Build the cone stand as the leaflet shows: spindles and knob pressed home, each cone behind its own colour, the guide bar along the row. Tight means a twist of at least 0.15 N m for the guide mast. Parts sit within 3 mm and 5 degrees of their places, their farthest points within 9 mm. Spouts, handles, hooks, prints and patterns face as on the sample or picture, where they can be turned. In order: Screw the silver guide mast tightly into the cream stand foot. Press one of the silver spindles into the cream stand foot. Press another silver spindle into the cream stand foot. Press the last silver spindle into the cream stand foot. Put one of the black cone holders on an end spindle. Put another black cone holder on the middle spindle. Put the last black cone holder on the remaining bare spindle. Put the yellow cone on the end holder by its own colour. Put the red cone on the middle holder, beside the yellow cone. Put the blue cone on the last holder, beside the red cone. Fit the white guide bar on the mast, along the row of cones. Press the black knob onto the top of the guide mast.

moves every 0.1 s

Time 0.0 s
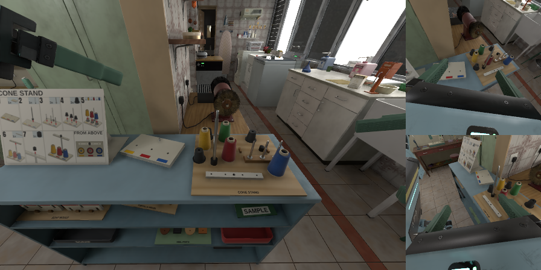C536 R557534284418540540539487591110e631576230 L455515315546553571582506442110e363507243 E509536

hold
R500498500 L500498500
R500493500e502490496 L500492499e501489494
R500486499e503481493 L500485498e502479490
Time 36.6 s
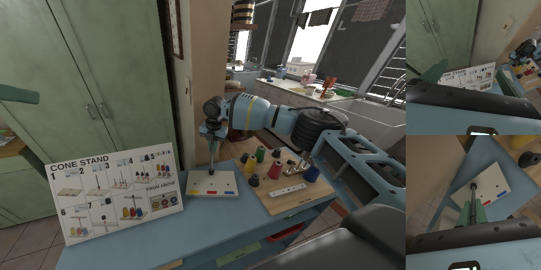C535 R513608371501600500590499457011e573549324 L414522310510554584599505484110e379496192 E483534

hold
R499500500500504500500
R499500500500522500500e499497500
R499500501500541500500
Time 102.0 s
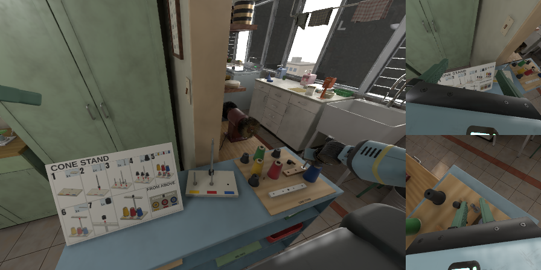C535 R642632379528575559591499459028e635557277 L414522310510554584599505484110e379496193 E483534

hold
hold
hold
hold
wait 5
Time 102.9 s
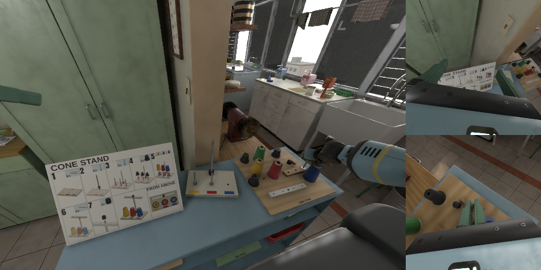C535 R642632379528575559591499459007e635557277 L414522310510554584599505484110e379496193 E483534

R499486500
R497472500
R491465498500499500500
R482467495500497500500
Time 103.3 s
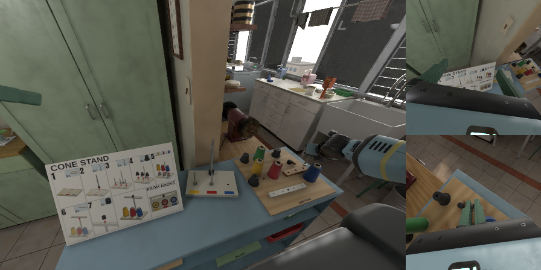C535 R641624379528576559591499459007e636555274 L414522310510554584599505484110e379496192 E483534

R471468492500495500500
R462470490500493500500
R456472489500492500500
R454476487500492500500
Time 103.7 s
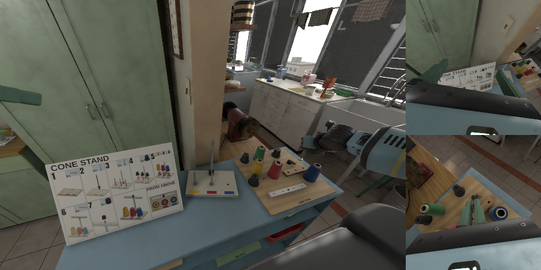C535 R625609375522576562595499468007e638553270 L414522310510554584599505484110e379496193 E483534

R451481487500491500500
R450486487500491500500
R449491487500491500500
R448496487500490501500
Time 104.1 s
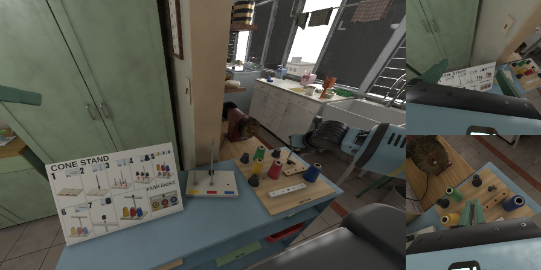C535 R603603369513575564598499481007e638553271 L414522310510554584599505484110e379496193 E483534

R447500487500490501500
R448502487500491500500
R447505487499491500500
R447507488499490500500e488501524
